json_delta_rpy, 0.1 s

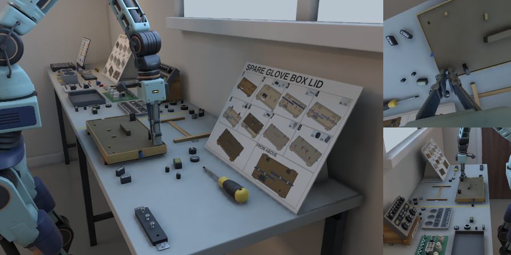R 406 -208 55, 5 -4 -100, 6 100 -4, 8. Base. Camera 87 -1110 422, 41 85 -33, 90 -44 -1

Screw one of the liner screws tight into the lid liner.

{"arm": {"position": {"x": 0.0, "y": 0.0, "z": 0.5}, "rotation": {"roll": -0.1, "pitch": 0.1, "yaw": 2.1}, "grip": 0.09}}
